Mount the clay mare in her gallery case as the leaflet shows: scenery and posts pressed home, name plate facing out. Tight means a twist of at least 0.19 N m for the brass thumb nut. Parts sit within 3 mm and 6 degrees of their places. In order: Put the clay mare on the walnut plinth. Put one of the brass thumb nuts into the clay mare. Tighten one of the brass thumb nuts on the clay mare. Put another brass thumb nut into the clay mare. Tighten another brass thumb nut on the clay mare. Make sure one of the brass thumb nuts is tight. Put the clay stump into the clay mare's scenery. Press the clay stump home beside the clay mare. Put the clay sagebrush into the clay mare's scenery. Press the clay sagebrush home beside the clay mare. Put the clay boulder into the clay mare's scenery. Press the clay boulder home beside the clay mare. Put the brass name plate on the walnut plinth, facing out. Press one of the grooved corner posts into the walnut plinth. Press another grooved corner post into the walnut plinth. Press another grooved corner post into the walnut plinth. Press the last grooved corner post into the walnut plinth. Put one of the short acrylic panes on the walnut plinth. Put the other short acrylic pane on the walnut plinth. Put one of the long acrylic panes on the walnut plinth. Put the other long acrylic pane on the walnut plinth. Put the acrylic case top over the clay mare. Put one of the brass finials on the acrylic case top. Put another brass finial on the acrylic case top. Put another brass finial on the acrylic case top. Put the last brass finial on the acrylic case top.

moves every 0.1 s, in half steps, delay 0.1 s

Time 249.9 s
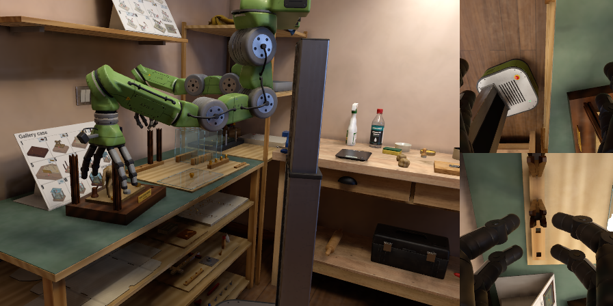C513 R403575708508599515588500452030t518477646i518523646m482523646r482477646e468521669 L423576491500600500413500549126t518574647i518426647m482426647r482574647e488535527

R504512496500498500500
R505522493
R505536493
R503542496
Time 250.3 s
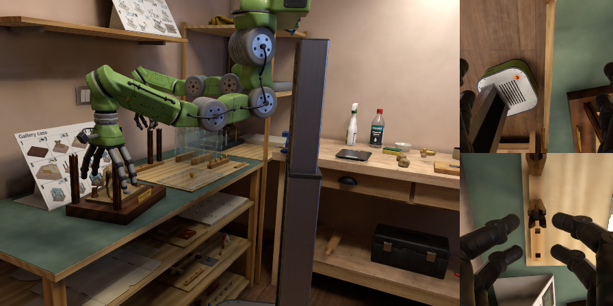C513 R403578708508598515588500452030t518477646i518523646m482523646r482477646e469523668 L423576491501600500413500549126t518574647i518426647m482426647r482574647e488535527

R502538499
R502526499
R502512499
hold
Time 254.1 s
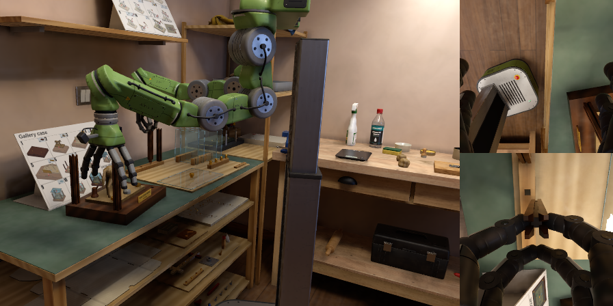C513 R405578697508598516588501453013t518486645i518515645m482505646r482496646e473527662 L423576491501600500413500549126t518574647i518426647m482426647r482574647e488535527

R526480386499492498500
R526482386498492496500
R527482388498492496500
R527484388498492496500
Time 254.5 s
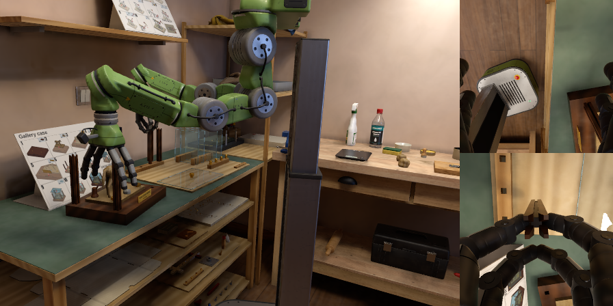C513 R411574671507598517591501459013t518486645i518515645m482505646r482496646e482529648 L423576491501600500413500549126t518574647i518426647m482426647r482574647e488535527

R529488387499490498500
R529490387499490498500
R529494387497492499500
R528498386497492499500
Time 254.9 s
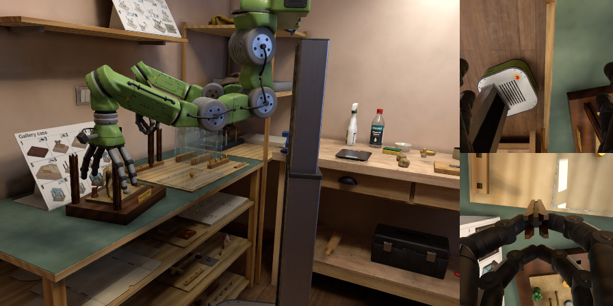C513 R417571648506598517594500465013t518486645i518515645m482505646r482496646e489529639 L423576491501600500413500549126t518574647i518426647m482426647r482574647e488535527

R528506386497490499500
R527510388497492499500
R526514391499492498500
R524516396500494500500
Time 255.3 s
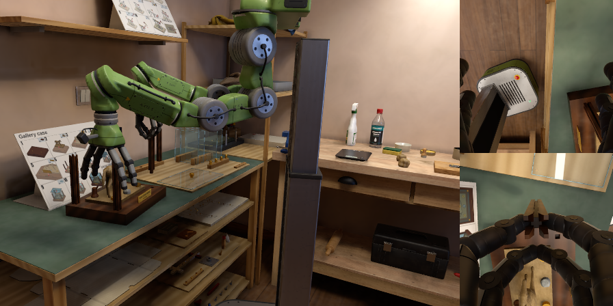C513 R422572627505598517595500470013t518486645i518515645m482505646r482496646e492530633 L423576491501600500413500549126t518574647i518426647m482426647r482574647e488535527

R523514412498496501500
R517510431
R513508455497498499500
R509506473
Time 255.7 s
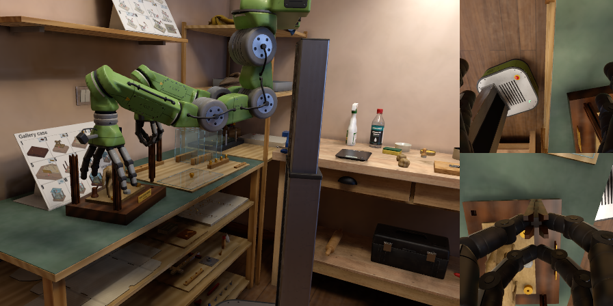C513 R426575608504598517596501473013t518486645i518515645m482505646r482496646e493532626 L423576491501600500413500549126t518574647i518426647m482426647r482574647e488535527

R505502488
hold
hold
hold
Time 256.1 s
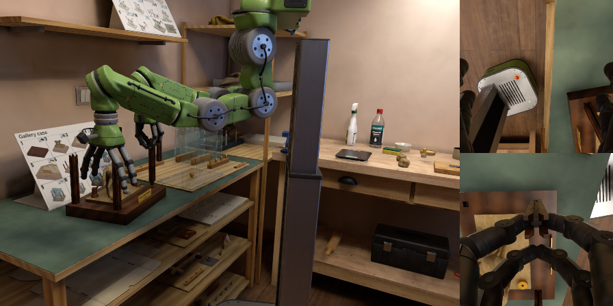C513 R427576604505598517597500474013t518486645i518515645m482505646r482496646e492533625 L423576491501600500413500549126t518574647i518426647m482426647r482574647e488535527

hold
hold
R502498504
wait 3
R504502503
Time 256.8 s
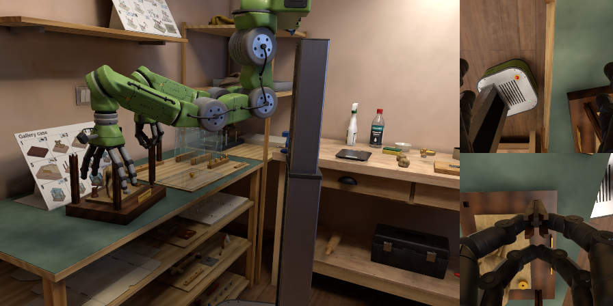C513 R427576604505599517597500474013t518486645i518515645m482505646r482496646e492533625 L423576491501600500413500549126t518574647i518426647m482426647r482574647e488535527

R504506503
R502510504500502500500
R502510504
R502510504
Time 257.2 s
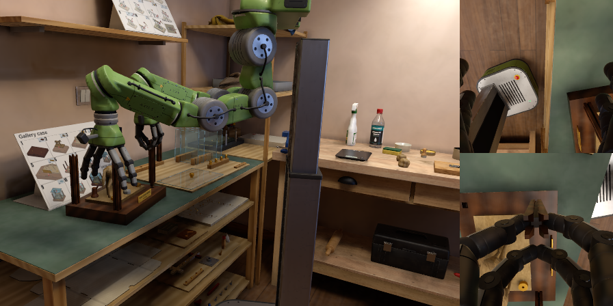C513 R427578604505598517596500473013t518486645i518515645m482505646r482496646e492534625 L423576491501600500413500549126t518574647i518426647m482426647r482574647e488535527

R503510501e500502500
R503510501e501498502
R504512503e501500502
R504516503e501506502
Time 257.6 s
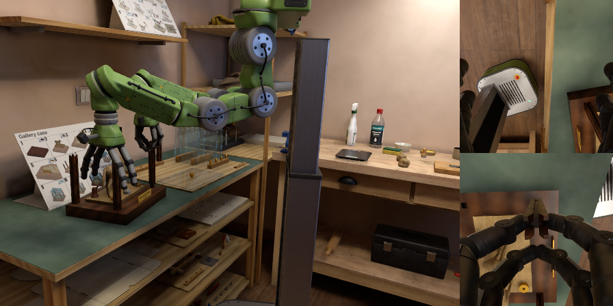C513 R427579604505598517596500473013t518486645i518515645m482505646r482496646e493534625 L423576491500600500413500549126t518574647i518426647m482426647r482574647e488534527

R504520503e504508503
R504524504e504512503
R504528504e504516504
R499500503500500500500
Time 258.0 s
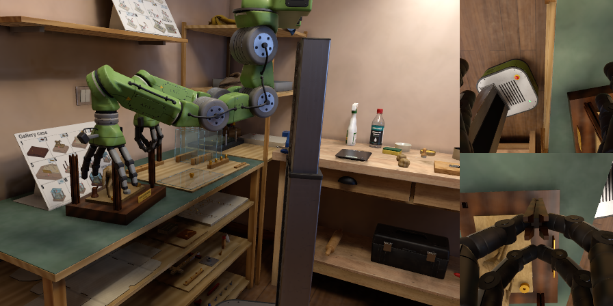C513 R426579604504598517596501473012t518487645i518515645m482505646r482496646e492533625 L424576491500600500413500549126t518574647i518426647m482426647r482574647e488534527

hold
R500502504
hold
hold
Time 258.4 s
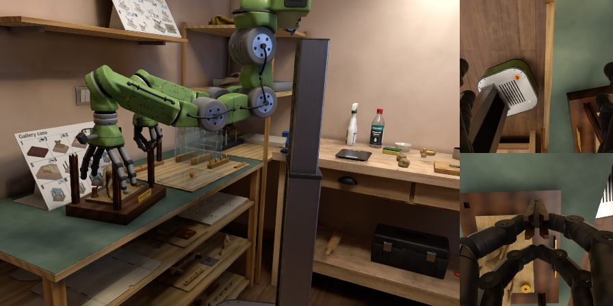C513 R426579604504598518596501473013t518486645i518515645m482505646r482496646e492533625 L423576491501600500413500549126t518574647i518426647m482426647r482574647e488534527

hold
R505496502
R504490503
R501488502
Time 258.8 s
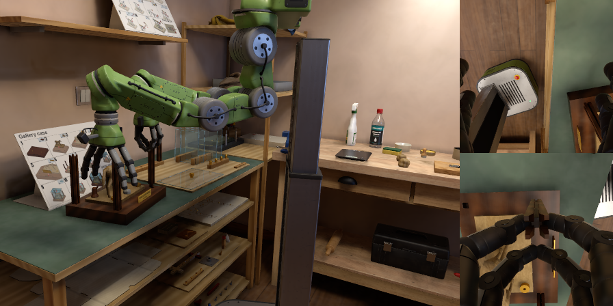C513 R426579604504598517596501473013t518486645i518515645m482505646r482496646e492533625 L423576491500600500413500549126t518574647i518426647m482426647r482574647e488534527

hold
hold
hold
hold
R504500503
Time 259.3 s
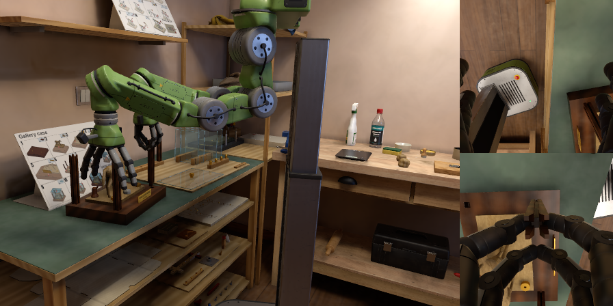C513 R426578604504598517596501473013t518486645i518515645m482505646r482496646e492532625 L423576491501600500413500549126t518574647i518426647m482426647r482574647e488534527

R504504503497500499500
R506508504496500497500e500496504
R506508504e501494502
R505508502e501498502
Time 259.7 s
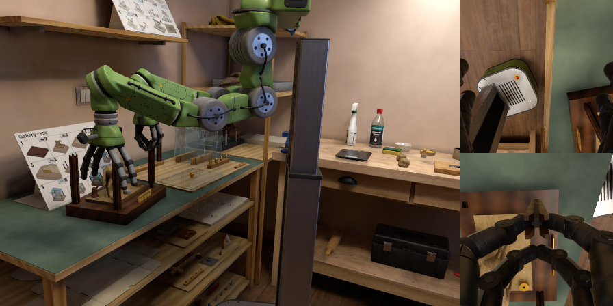C513 R427579604505599516596499473013t518486645i518515645m482505646r482496646e493532625 L423576491501600500413500549126t518574647i518426647m482426647r482574647e488534527

R503510501e500504500
R503510501e499504498
R503508501
R503508501
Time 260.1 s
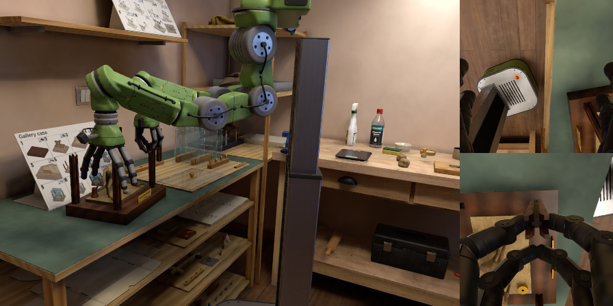C513 R427581604506599516596499473013t518486645i518515645m482505646r482496646e493532626 L423576491500600500413500549126t518574647i518426647m482426647r482574647e488534527

R502510504
R502510504
R504510503
R504512500
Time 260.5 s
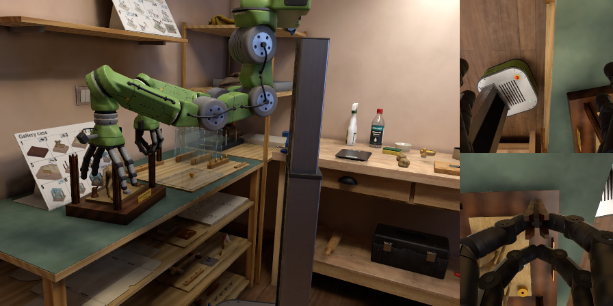C513 R427583604505599516596499473013t518486645i518515645m482505646r482496646e493533626 L423576491501600500413500549126t518574647i518426647m482426647r482574647e488534527

R505516502
R504520503
R504524504
R499500503500500500500
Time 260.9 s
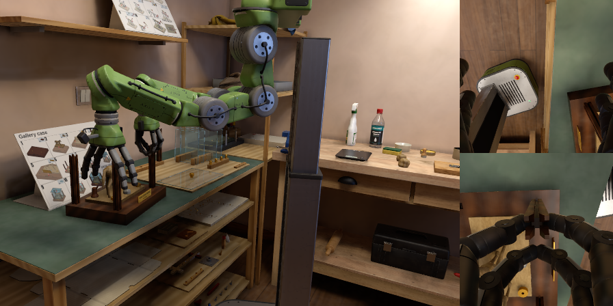C513 R427583604505599516596500473012t518487645i518515645m482505646r482496646e493534625 L423576491500600500413500549126t518574647i518426647m482426647r482574647e488534527

R501500502
R501502502
hold
hold
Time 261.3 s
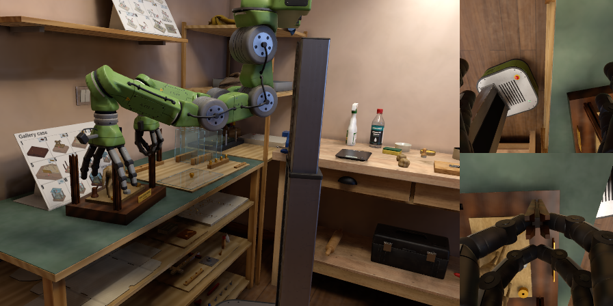C513 R427583604505598517596500473013t518487645i518516645m482505646r482496646e493533625 L423576491501600500413500549126t518574647i518426647m482426647r482574647e488534527

hold
R501498502
hold
hold
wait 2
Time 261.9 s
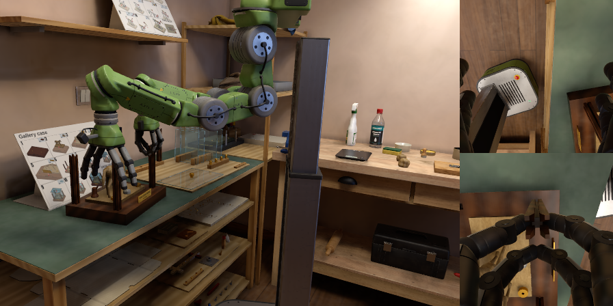C513 R427583604505599516596500473013t518487645i518516646m482505646r482495646e493533625 L423576491500600500413500549126t518574647i518426647m482426647r482574647e488534527

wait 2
Rm500463473r500537472
Rm500464473r500536472
Rt500516492i500474487m500476484r500524484
Rt500504498i500493498m500496497r500504497
Rt500499500i500501500m500504500r500496500
Rt500499500i500501500m500505500r500495500
Rt500498500i500501500m500505501r500495501
Rt500498500i500501500
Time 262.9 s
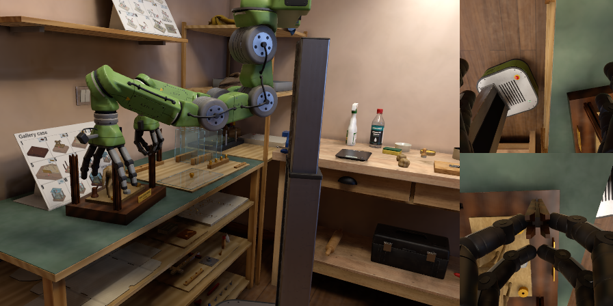C513 R427583604505599516596500473018t518485645i518518646m482509646r482492646e493533625 L423576491501600500413500549126t518574647i518426647m482426647r482574647e488534527

Rt500493500i500506500m500509500r500491500
Rt500493501i500508500m500513500r500487500
Rt500496501m500511500
Rt500500501i500501500r500493500
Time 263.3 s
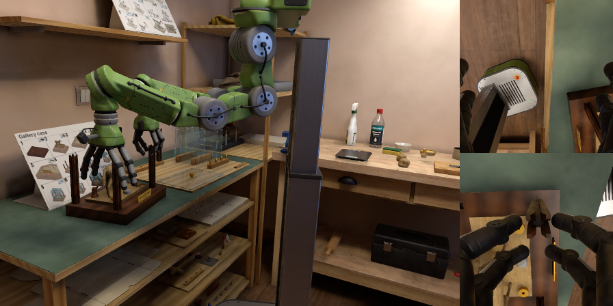C513 R426583604505599516596500473032t518478646i518525646m482520646r482480646e493533625 L423576491501600500413500549126t518574647i518426647m482426647r482574647e488534527

R504494503i500497500m500502500
R504480503499500498500i500496500
R504466504t500498500i500498500m500501500r500499500
R502454508
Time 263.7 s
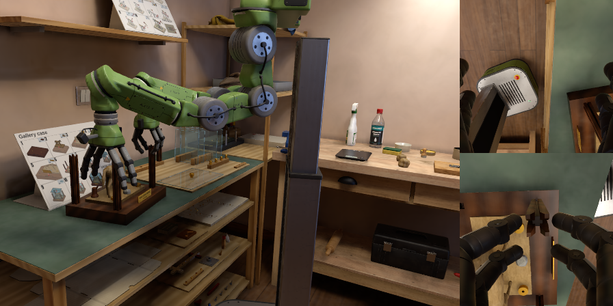C513 R427579604506599516596499473028t518479646i518523646m482523646r482477646e493531625 L423576491501600500413500549126t518574647i518426647m482426647r482574647e488534527

R500450522
R496452551498502501500
R495462579498504501500
R489472599500506500500
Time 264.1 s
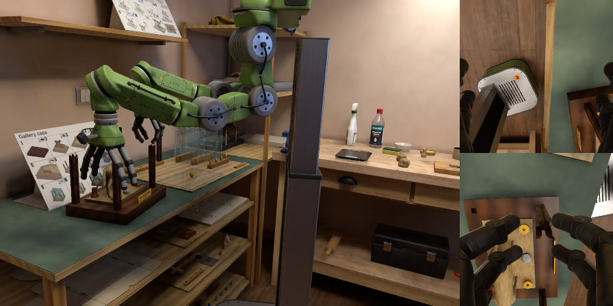C513 R425570613505599515596499472030t518477646i518523646m482523647r482477646e494525629 L423576491501600500413500549126t518574647i518426647m482426647r482574647e488534527

R486480607500506500500
R486486610500506500500
R487492609500508500500
R486492610500508500500
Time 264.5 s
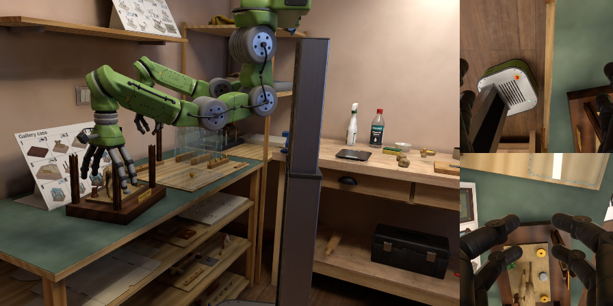C513 R422567633506599514595499468030t518477646i518523646m482523647r482477646e493524635 L423576491501600500413500549126t518574647i518426647m482426647r482574647e488534527

R486492610498508501500
R486492610498508501500
R486494610499508503500e479486539
R486496610499508503500e478484540
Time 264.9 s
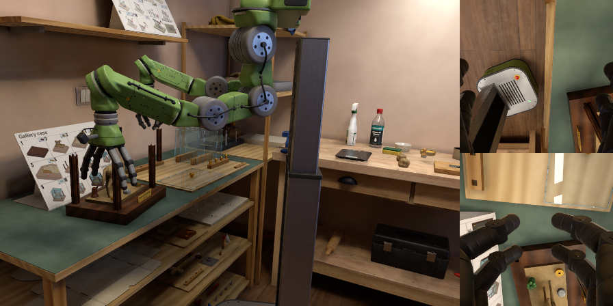C513 R418566658507599511592498462030t518477646i518523646m482523647r482477646e489521645 L423576491501600500413500549126t518574647i518426647m482426647r482574647e488534527

R486498610499508503500e473488545
R487502609499508503500e470496548
R487502609499506503500e473494549
R489506608499506503500
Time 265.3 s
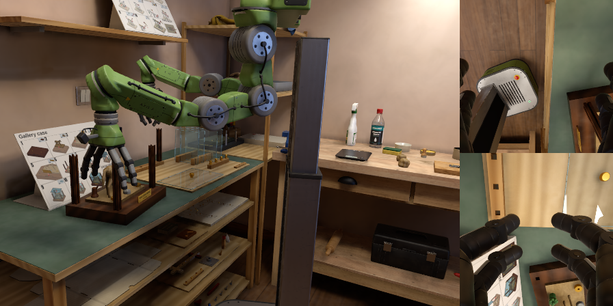C513 R414566678506599510590498457030t518477646i518523646m482523647r482477646e485519652 L423576491500600500413500549126t518574647i518426647m482426647r482574647e488534527

R492510609500506504500
R494518608500506504500
R495520607500504504500
R497524602499504503500
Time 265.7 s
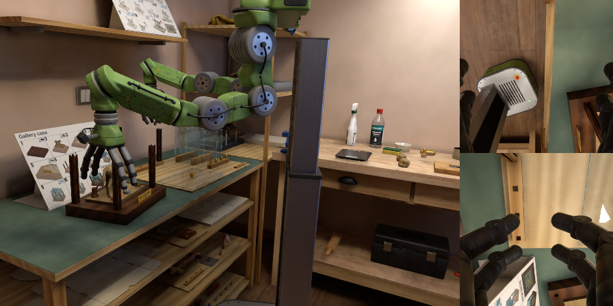C513 R412570704505600508588499453030t518477646i518523646m482523647r482477646e478518666 L423576491500600500413500549126t518574647i518426647m482426647r482574647e488534527

R499524592
R500522576
R502516557
R503510537
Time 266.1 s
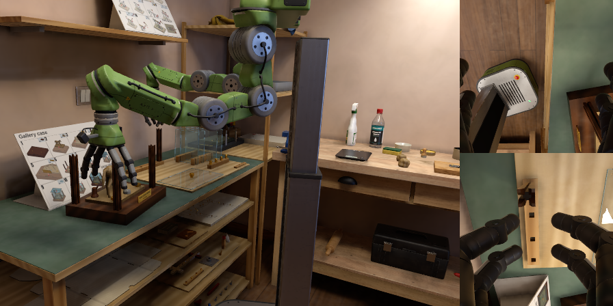C513 R411574719506600507588498452030t518477646i518523646m482523647r482477646e475517674 L423576491500600500413500549126t518574647i518426647m482426647r482574647e488534527

R502504521
hold
R502500499
R501500497501500502500
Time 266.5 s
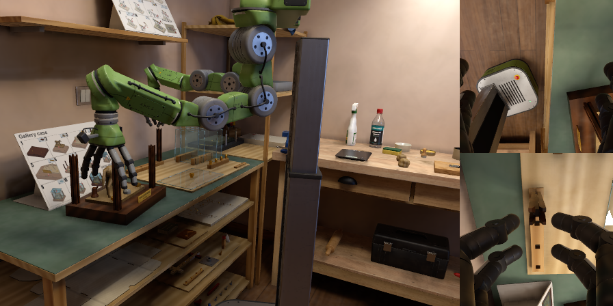C513 R411575723505600507588499452030t518477646i518523646m482523647r482477646e474516678 L423576491500600500413500549126t518574647i518426647m482426647r482574647e488534527

hold
R504502498e496512502
R503512496501502502500e499520498
R504526496e499522498
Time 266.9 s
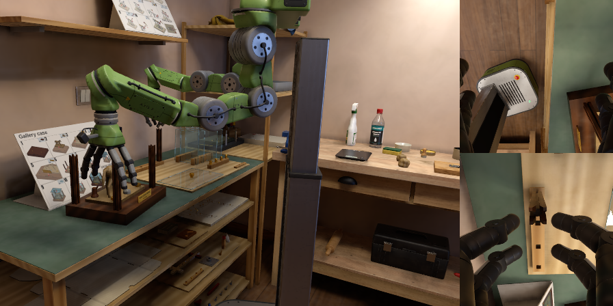C513 R411576723504600508588500452030t518477646i518523646m482523647r482477646e474518677 L423576491501600500413500549126t518574647i518426647m482426647r482574647e488534527

R503536496e501518497
R503542496
R504534498
R502520499
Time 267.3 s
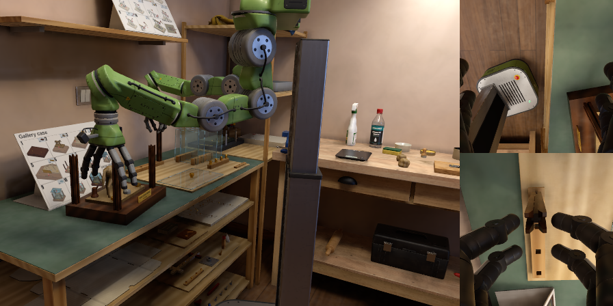C513 R411584723504600508587500451030t518477646i518523646m482523647r482477646e474522677 L423576491500600500413500549126t518574647i518426647m482426647r482574647e488535527

R503510501
R502502499
hold
Rt500503500i500497500m500496500r500504500
Rt500505500i500496500m500495500r500505500
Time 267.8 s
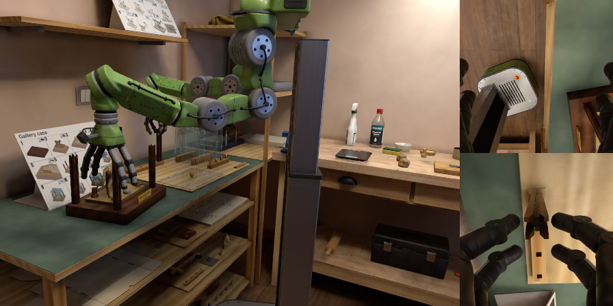C513 R411586723504600508587501451030t518477646i518523646m482523647r482477646e474523677 L423576491500600500413500549126t518574647i518426647m482426647r482574647e488535527

hold
Rt500505500i500496500m500495500r500505500
Rt500504500i500496500m500495500r500505500
Rt500504500i500496500m500495500r500505500
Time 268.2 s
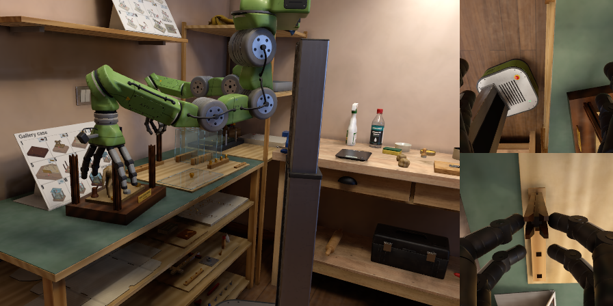C513 R411586723504600508587501451021t518482646i518519646m482519647r482482646e474523677 L423576491501600500413500549126t518574647i518426647m482426647r482574647e488535527

Rt500502500i500499500m500495500r500505500
Rt500499500i500501500m500495500r500505500
Rt500499500m500495500r500505500
Rm500495500r500505500
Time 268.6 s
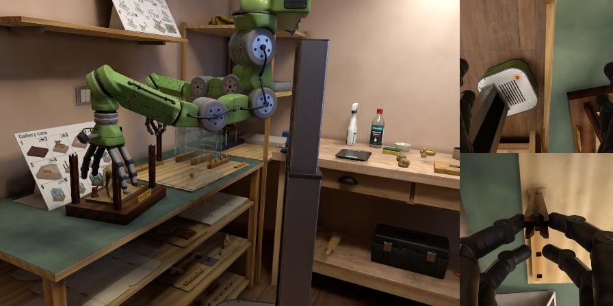C513 R411586723504600508587501451018t518484647i518518647m482513647r482487647e474523677 L423576491501600500413500549126t518574647i518426647m482426647r482574647e488535527

Rm500495500r500505500
Rm500495500r500505500
Rt500502499i500497499m500497499r500502499
Rt500514495i500481493m500483491r500517491
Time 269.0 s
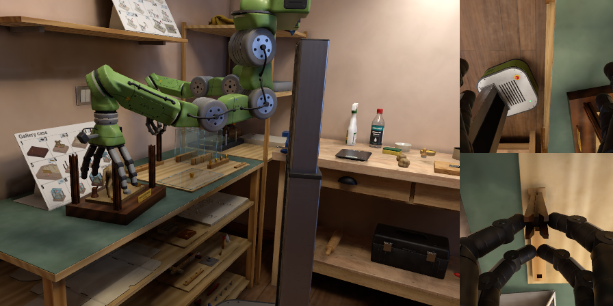C513 R411586723504600508587501451019t518483647i518518647m482507647r482493647e474523677 L423576491501600500413500549126t518574647i518426647m482426647r482574647e488535527

Rt500504500i500497500m500497500r500503500
Rt500506498i500491497m500490496r500510496
Rt500516492i500476488m500476486r500524486
Rt500526485i500463478m500464473r500536474
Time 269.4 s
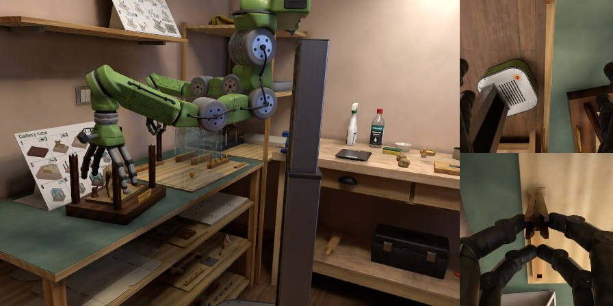C513 R411586723504600508587501451015t518485647i518517646m482506647r482494647e474523677 L423576491501600500413500549126t518574647i518426647m482426647r482574647e488535527

Rm500464473r500536473
Rt500525486i500463478m500464474r500536474
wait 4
R503498496
hold
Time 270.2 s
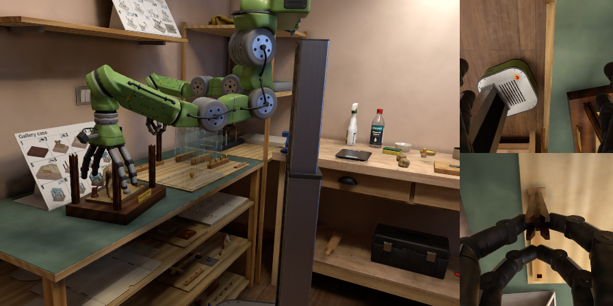C513 R411586723504600508587501451013t518487645i518516646m482505646r482495646e474523677 L423576491501600500413500549126t518574647i518426647m482426647r482574647e488535527

hold
hold
R504480498
R503466496
R500464491
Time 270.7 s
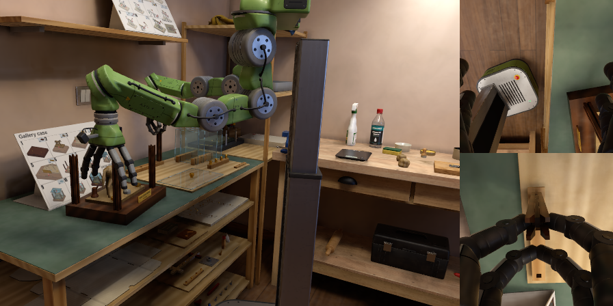C513 R411585722504600508587500451013t518487645i518516646m482505646r482495646e475523677 L423576491501600500413500549126t518574647i518426647m482426647r482574647e488535527

R497472477
R493476450500498500500
R489478425499496498500
R485480407499494498500
